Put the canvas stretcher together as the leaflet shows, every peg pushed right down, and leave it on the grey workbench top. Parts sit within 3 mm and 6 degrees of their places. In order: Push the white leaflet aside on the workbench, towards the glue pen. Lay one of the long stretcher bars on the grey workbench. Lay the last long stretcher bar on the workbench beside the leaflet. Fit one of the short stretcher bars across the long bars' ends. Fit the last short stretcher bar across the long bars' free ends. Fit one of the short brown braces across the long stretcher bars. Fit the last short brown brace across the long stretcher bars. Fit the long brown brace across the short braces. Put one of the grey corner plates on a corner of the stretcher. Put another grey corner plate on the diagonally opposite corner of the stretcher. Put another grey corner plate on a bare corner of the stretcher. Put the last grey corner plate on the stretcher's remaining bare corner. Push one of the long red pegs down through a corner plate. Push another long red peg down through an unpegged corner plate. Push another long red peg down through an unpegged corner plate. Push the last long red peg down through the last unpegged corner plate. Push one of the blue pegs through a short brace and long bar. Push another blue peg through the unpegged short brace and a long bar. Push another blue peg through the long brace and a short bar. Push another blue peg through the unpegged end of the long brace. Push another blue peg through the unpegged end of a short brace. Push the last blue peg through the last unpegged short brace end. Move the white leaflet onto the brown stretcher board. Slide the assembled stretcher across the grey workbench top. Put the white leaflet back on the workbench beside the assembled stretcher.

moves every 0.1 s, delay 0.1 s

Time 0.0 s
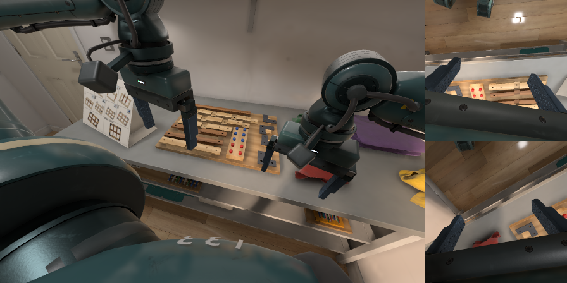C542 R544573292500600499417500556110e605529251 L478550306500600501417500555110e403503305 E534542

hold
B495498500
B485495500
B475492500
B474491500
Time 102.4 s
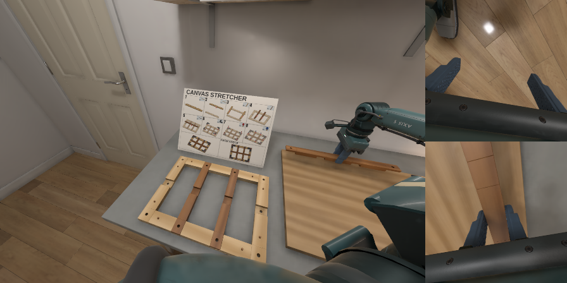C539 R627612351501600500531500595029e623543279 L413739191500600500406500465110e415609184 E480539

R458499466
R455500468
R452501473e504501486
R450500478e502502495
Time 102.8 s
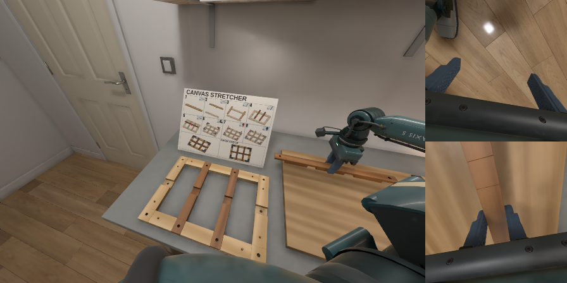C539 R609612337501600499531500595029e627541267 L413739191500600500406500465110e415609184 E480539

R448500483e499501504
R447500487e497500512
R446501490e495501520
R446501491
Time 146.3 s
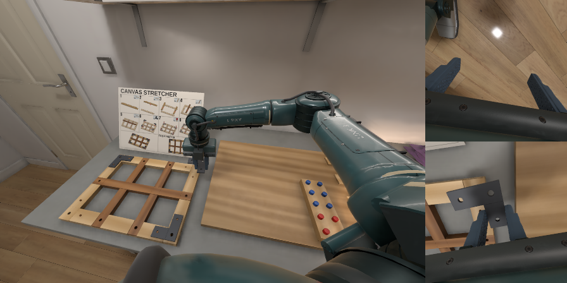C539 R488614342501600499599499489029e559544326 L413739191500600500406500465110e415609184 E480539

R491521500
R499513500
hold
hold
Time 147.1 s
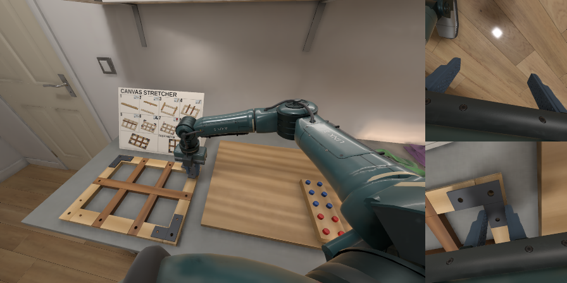C539 R481622342500600499598500481029e552549326 L413739191500600500406500465110e415609184 E480539

R500505500
R500504500
R500504500
hold
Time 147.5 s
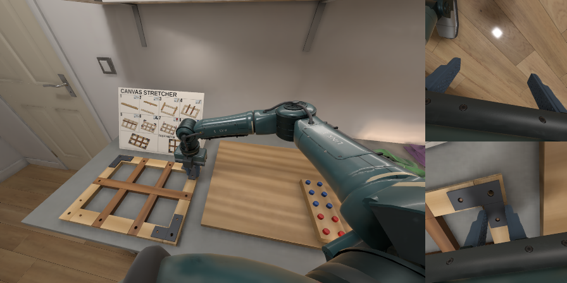C539 R481624342500600499598500481029e551550326 L413739191500600500406500465110e415609184 E480539

hold
hold
R500500500500500500512
hold
hold
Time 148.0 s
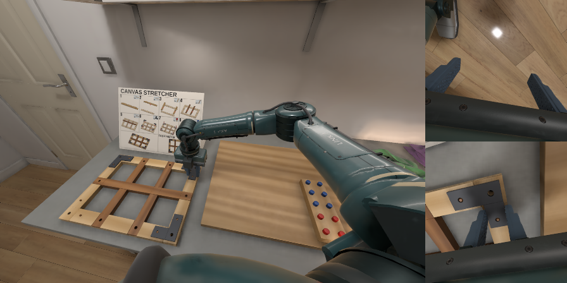C539 R481624342500600499598499481034e551550326 L413739191500600500406500465110e415609184 E480539

R500500500
R500493500
R500481500
R509471498
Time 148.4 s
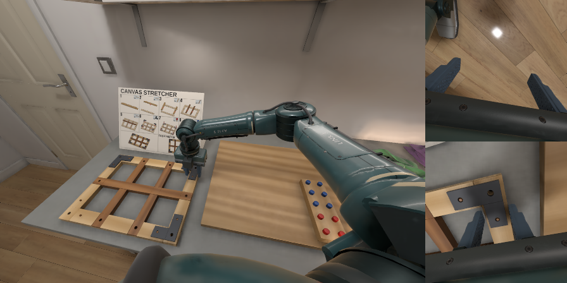C539 R481624342500600499598499481041e552550326 L413739191500600500406500465110e415609184 E480539

R525470495
R539475492
R548485490
R552494489
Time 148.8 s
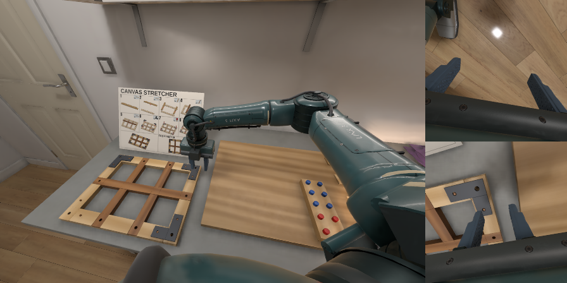C539 R488613341500600499598500481041e563543325 L413739191500600500406500465110e415609184 E480539

R553499489
R553500489
R554501489e549496477
R553501489
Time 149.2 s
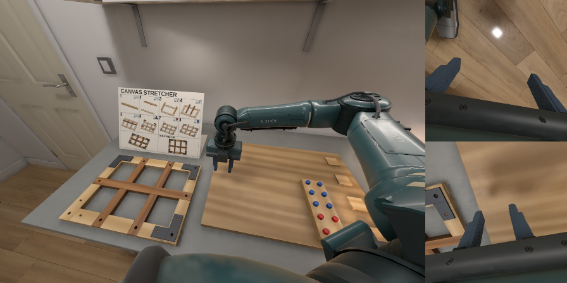C539 R513610335500600499598500481041e585542319 L413739191500600500406500465110e415609184 E480539

R553500488
R553500488
R553500489
R553500489500498499500
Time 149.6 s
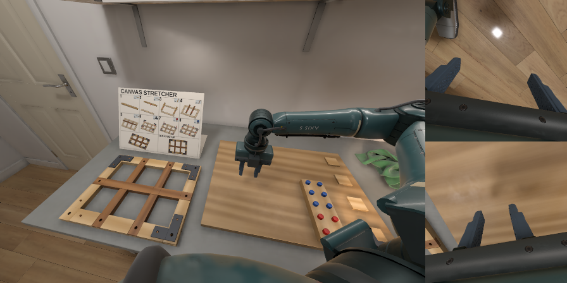C539 R535610330500600499598500481041e605542305 L413739191500600500406500465110e415609184 E480539

R552500489500493499500
R553500489500490499500
R553500489500489500500
R552500489500491500500
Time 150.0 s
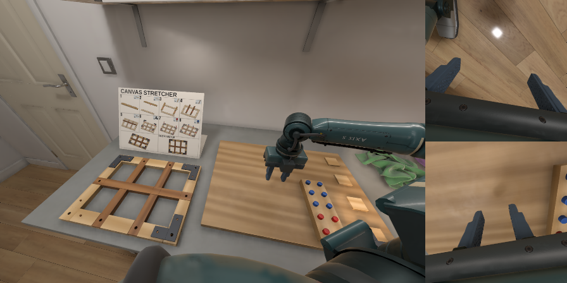C539 R558610325500600500599500489041e620543285 L413739191500600500406500465110e415609184 E480539

R552501489
R552501489e511504452
R553500489e508505455
R552500489e505504457
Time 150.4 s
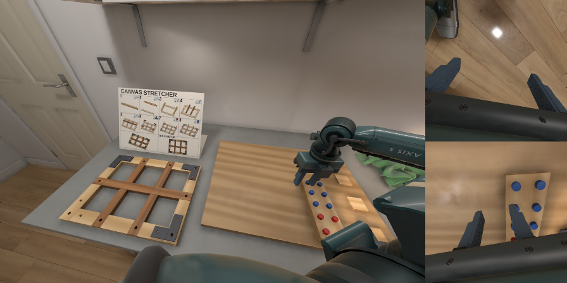C539 R581610320500600500600500497041e628543263 L413739191500600500406500465110e415609184 E480539

R552500489e502501463
R553500489e500501467
R553500489e499500470
R553500489e498501475
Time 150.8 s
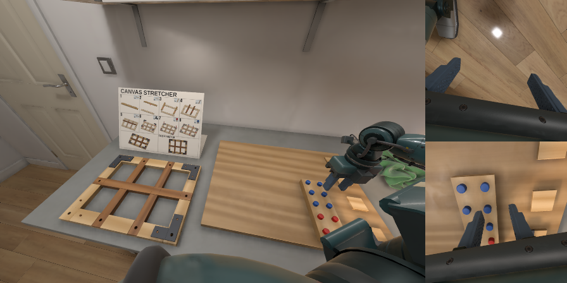C539 R603610315499600500600500497041e629544246 L413739191500600500406500465110e415609184 E480539

R552500489e498499481
R551500490e498499485
R547500490e498501490
R539499492e499502494
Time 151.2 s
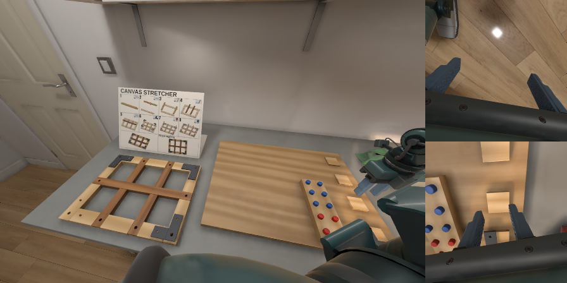C539 R626610310499600500600501497041e628544236 L413739191500600500406500465110e415609183 E480539

R529500494499500499500e499501496
R519500496
hold
hold
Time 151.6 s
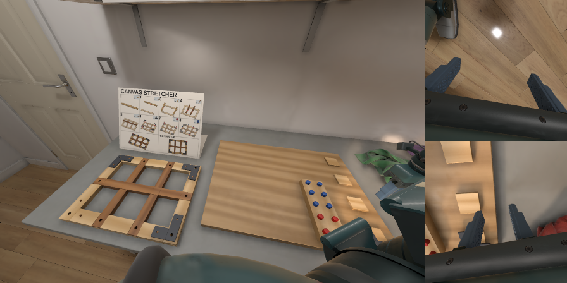C539 R639610308500600499600500497041e628545234 L413739191500600500406500466110e415609184 E480539

hold
hold
hold
R500500500 B501502499
B503506498
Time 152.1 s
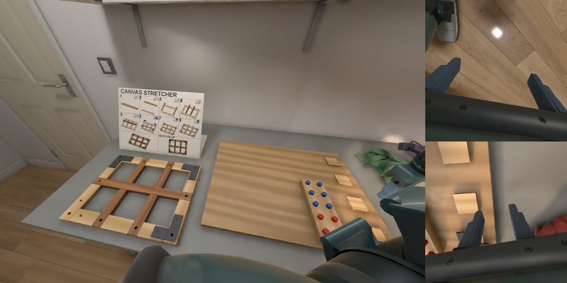C539 R640610307500600499600500497041e628545234 L413739191500600500406500465110e415609184 E480539

B505511496
B507515495
B509519493
B511522492
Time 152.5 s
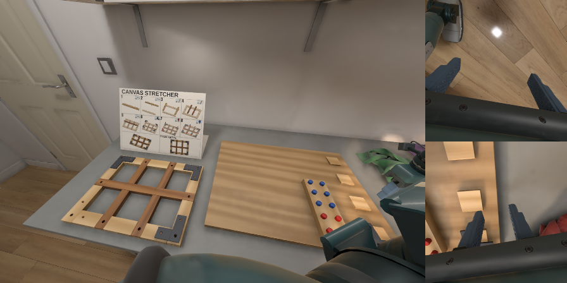C539 R640610307500600499600500497041e628545234 L413739191500600500406500465110e415609184 E480539

B513526491
B514529490
B515531488
B516533487
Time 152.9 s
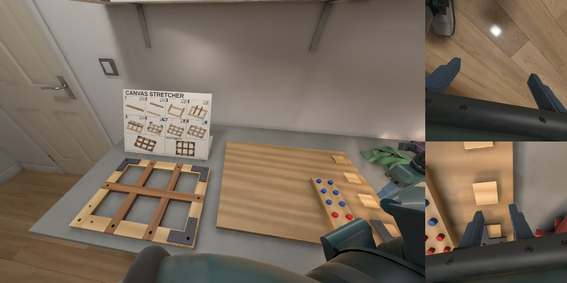C539 R640610307500600499600500497041e628545234 L413739191500600500406500465110e415609184 E480539

B517535487
B518537487
B518538487
B518538487
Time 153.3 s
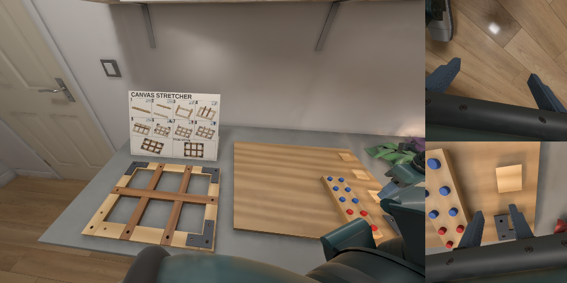C539 R640610307500600499600500497041e628545234 L413739191500600500406500465110e415609184 E480539

B519538486
B518537486
B518536487
B517534488
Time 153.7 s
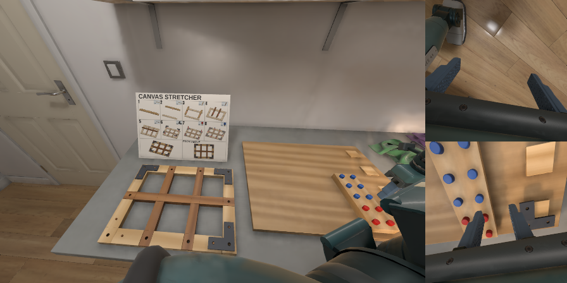C539 R640610307500600499600500497041e626545234 L413739191500600500406500465110e413609185 E480539

B515532488
B514530489
B513527490
B511523492
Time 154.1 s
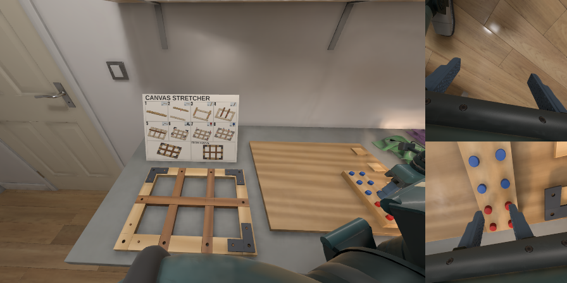C539 R640610307500600499600500497041e628545234 L413739191500600500406500465110e415609184 E480539

B509520493
B508516494
B506512495
B504508497
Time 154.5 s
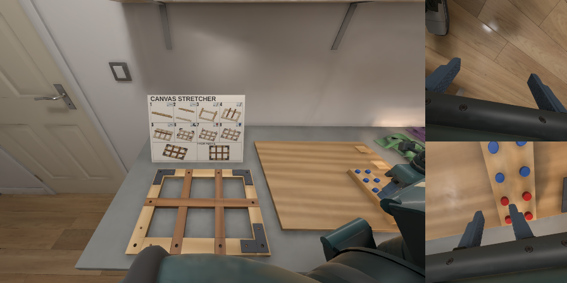C539 R640610307500600499600500497041e628545235 L413739191500600500406500465110e415609184 E480539

hold
hold
hold
hold
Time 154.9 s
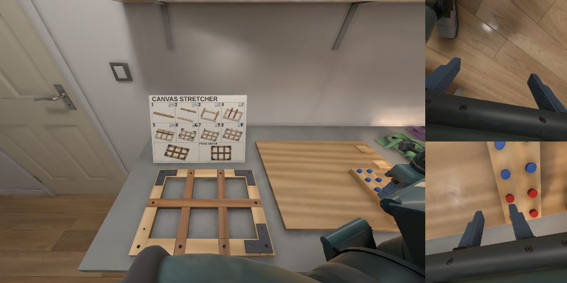C539 R640610307500600499600500497041e628545234 L413739191500600500406500465110e415609184 E480539

hold
R512500497
R527500494
R540500491
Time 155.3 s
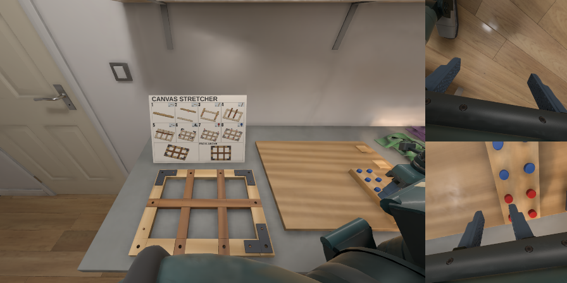C539 R642610307500600499600500497041e628545234 L413739191500600500406500465110e415609184 E480539

R547500490e501502505
R550500489500498500500e501504508
R552500488500496500500e502503513
R549500489e501501514
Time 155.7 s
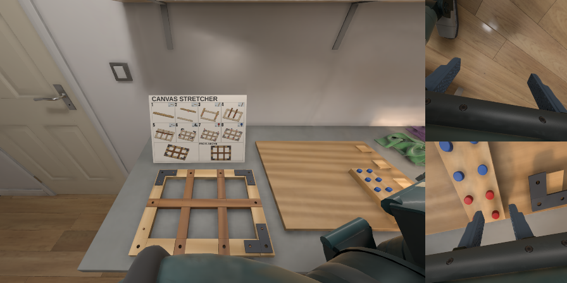C539 R661610303500600499600500498041e628545236 L413739191500600500406500465110e415609184 E480539

R542501490500499499500e502501517
R528505494e501502514
R515509497
R507507499
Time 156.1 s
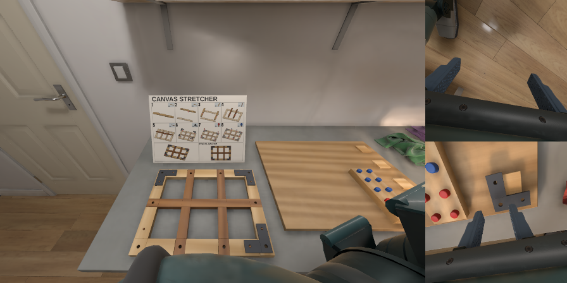C539 R678611298499600499600501501041e629546243 L413739191500600500406500465110e415609184 E480539

R502503500
hold
hold
R499495502500500500504
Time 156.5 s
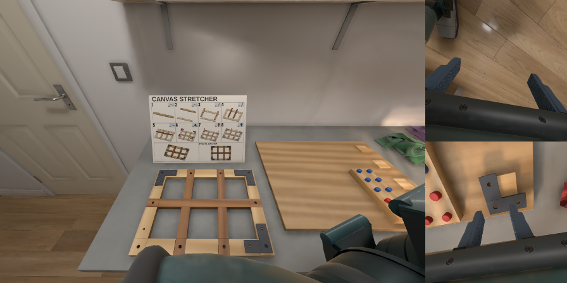C539 R680613298500600499600500501041e629546244 L413739191500600500406500465110e415609184 E480539

R499490506
R498494514
R497501518
R498507515500499500500
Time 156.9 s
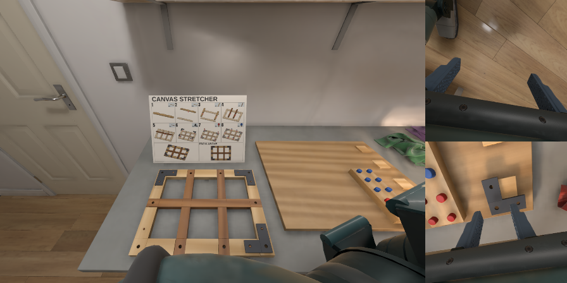C539 R679610301500600499600500501045e629545246 L413739191500600500406500465110e415609184 E480539

R499510506
R500507501
hold
hold
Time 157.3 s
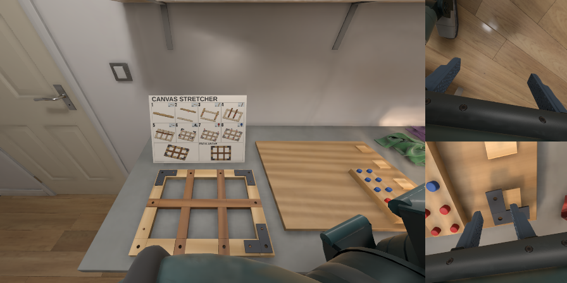C539 R678613305500600499600500502045e629546250 L413739191500600500406500465110e415609184 E480539

R500509500
R501518500
R501522500e500508506
R500520500e500508505
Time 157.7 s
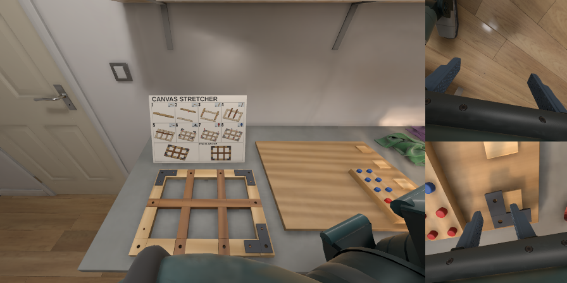C539 R679617305500600499600500502045e629547251 L413739191500600500406500465110e415609184 E480539

R500512500
hold
hold
hold
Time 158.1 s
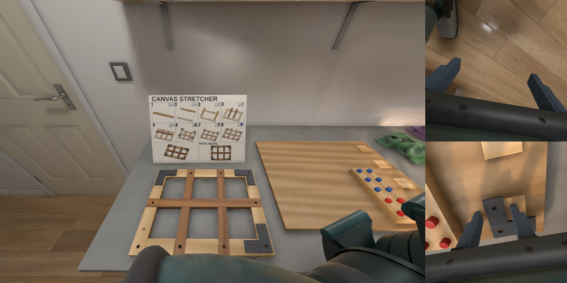C539 R679622305500600499600500502045e629548252 L413739191500600500406500465110e415609184 E480539

hold
R500500500500500500460
R500500500500500500460
R500500500500500500460
hold
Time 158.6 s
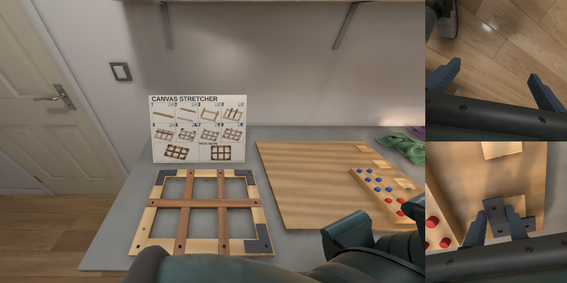C539 R679622305500600499600500502030e629548252 L413739191500600500406500465110e415609184 E480539

hold
hold
R499498500
R496487500
R491477501
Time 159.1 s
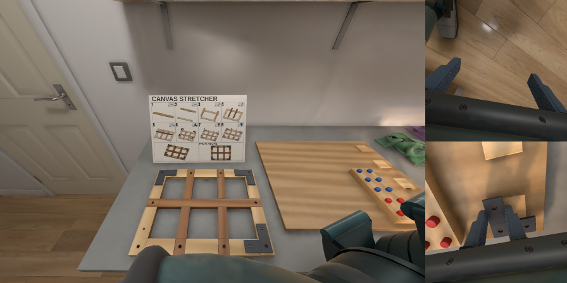C539 R678621305500600499600500502029e629548252 L413739191500600500406500465110e415609184 E480539

R474476504
R458482506e499496473
R449490506e499499477
R445496508e498499481
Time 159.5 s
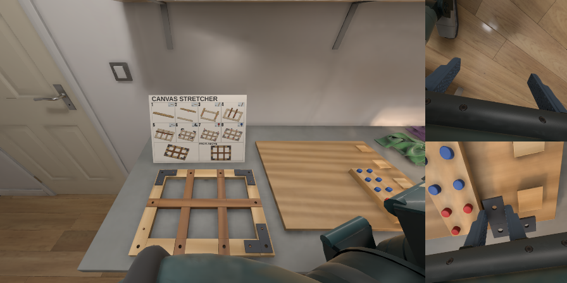C539 R666612307501600499600499502029e629545244 L413739191500600500406500465110e415609184 E480539

R444499508e499498488
R445500508e499499493
R444501508e500498498
R444501507e500499501
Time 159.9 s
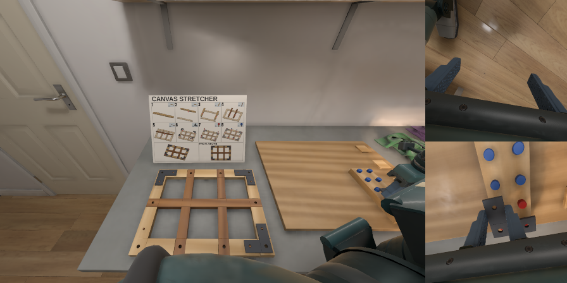C539 R642612310501600499600499502029e629545238 L413739191500600500406500465110e415609184 E480539

R444501507e501500506
R444501508e501501511
R445501508e502499515
R445500508e501500520
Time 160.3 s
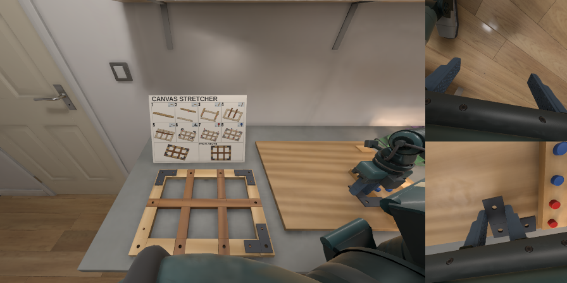C539 R618612313501600499600499502029e629545240 L413739191500600500406500465110e415609184 E480539

R445500508e501500525
R445500508e500499530
R445501507e499499534
R445500507e496499539
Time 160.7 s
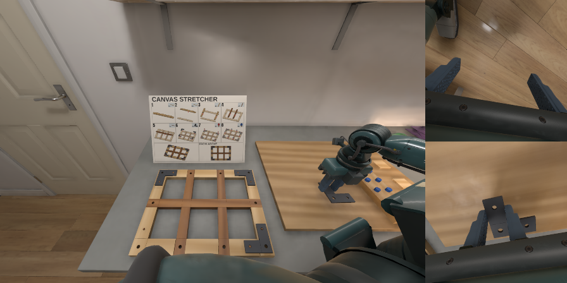C539 R594613317501600499600499502029e629544251 L413739191500600500406500465110e415609185 E480539

R445500508e493498544
R445500508e489498548
R445500507500502500500
R445500505501503500500
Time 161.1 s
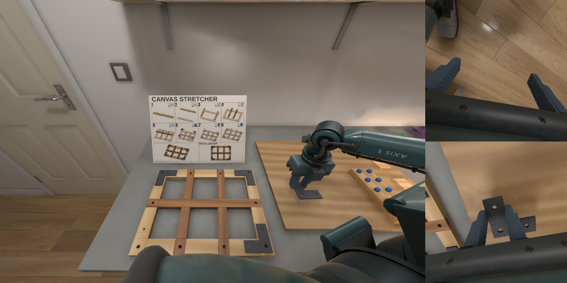C539 R570613320501600499600499502029e626544270 L413739191500600500406500465110e415609184 E480539

R445500502501502501500
R445500499500501501500
R444500496
R445500492
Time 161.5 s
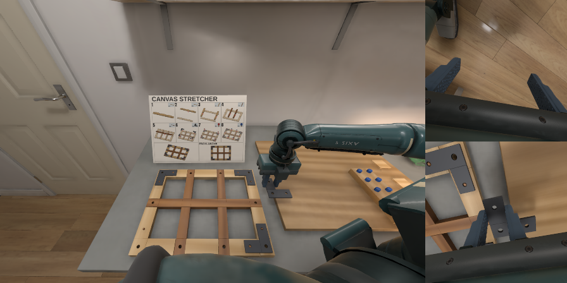C539 R547613321501600499600499499029e616542291 L413739191500600500406500465110e415609184 E480539

R446500488e460498542
R447500485e456497538
R447500483e452499536
R448500482e450502531
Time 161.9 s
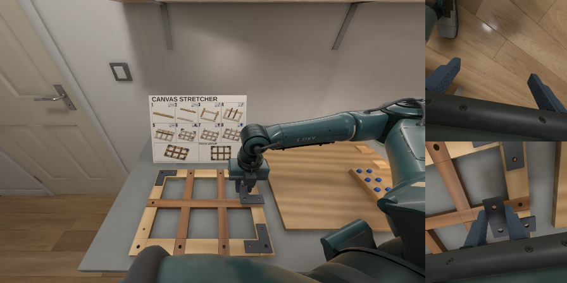C539 R523613315501600499600499499029e599542310 L413739191500600500406500465110e415609184 E480539

R448500481e447503527
R448500481e444503522
R449500481e444503517
R448500481e442504512
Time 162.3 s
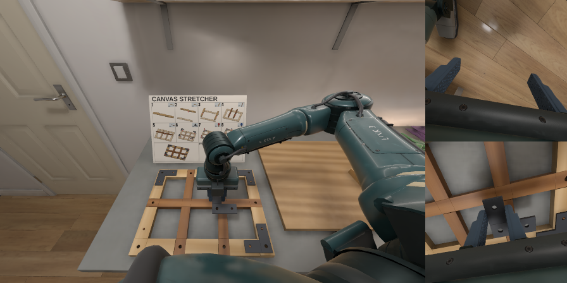C539 R501613308501600499600499499029e576543322 L413739191500600500406500465110e415609184 E480539

R448500481e444504508
R448500481e442505502
R448500481e444504498
R448500481
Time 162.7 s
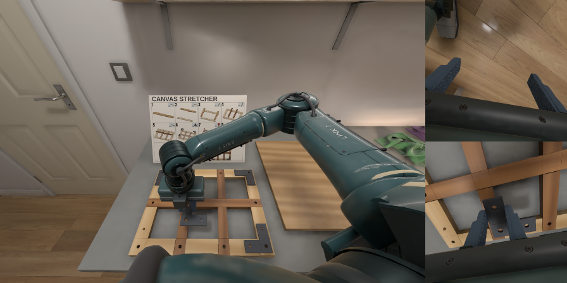C539 R479613300502600499600498499029e550545326 L413739191500600500406500465110e415609184 E480539

R448502481
R449504481
R454510484
R462516487
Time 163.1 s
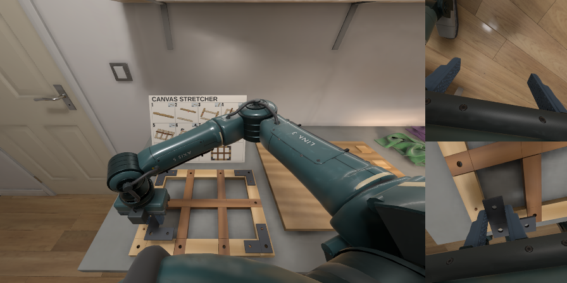C539 R456614291502600499600498499029e526547322 L413739191500600500406500465110e415609184 E480539

R476521492
R491521497
R499513501
hold
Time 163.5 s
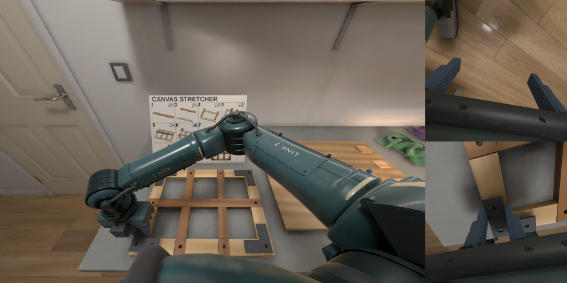C539 R448622288501600499600499499029e515552316 L413739191500600500406500465110e415609184 E480539

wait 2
R500500500
hold
R500501499
R500502499
R500503499
